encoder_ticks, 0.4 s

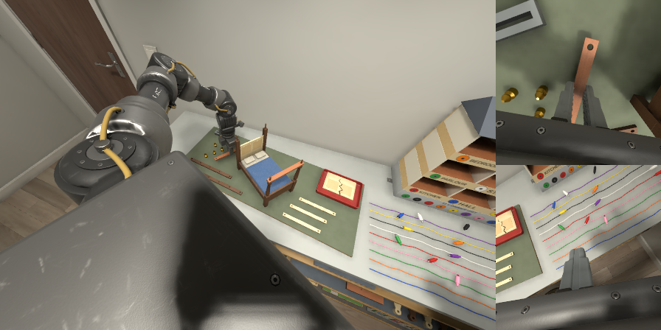R joints 117 55 -126 138 -58 -33 -21, 488 -320 1095, 57 6 -82, 9 -100 -1, 0. L joints 80 60 -123 78 -48 3 -81, 457 556 840, 0 1 -100, -21 -98 -1, 15. Torso joints 845. Base. Head 46 53. Camera 102 54 1532, 42 43 -80, 72 -69 0
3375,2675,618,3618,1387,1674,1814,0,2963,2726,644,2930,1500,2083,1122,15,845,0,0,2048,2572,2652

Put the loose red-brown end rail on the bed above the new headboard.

3375,2675,618,3618,1387,1675,1814,0,3101,2762,679,3048,1340,2069,1172,0,845,0,0,2048,2572,2652
